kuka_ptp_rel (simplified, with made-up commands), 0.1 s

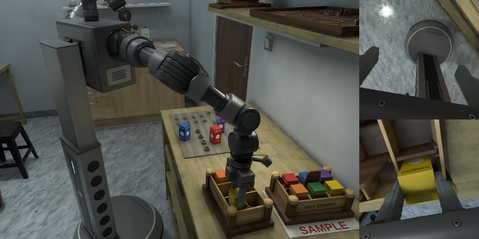R joints 81 109 -122 76 -51 12 -90, 87 -781 128, 0 0 -100, -49 -87 0, 42. L joints 136 29 -111 144 -59 25 -156, 338 190 416, 0 0 -100, 0 -100 0, 110. Torso joints 865. Base. Camera -519 -1152 770, 61 65 -46, 72 -69 -2

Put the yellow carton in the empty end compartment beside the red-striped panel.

R: PTP_REL {A1 0.39, A2 -0.46, A3 -1.46, A4 -0.38, A5 1.09, A6 0.28, A7 0.35}
R: GRIP(32.2)
L: PTP_REL {A1 -0.05, A2 0.02, A3 -0.03, A4 0.01, A5 -0.01, A6 -0.07, A7 -0.03}
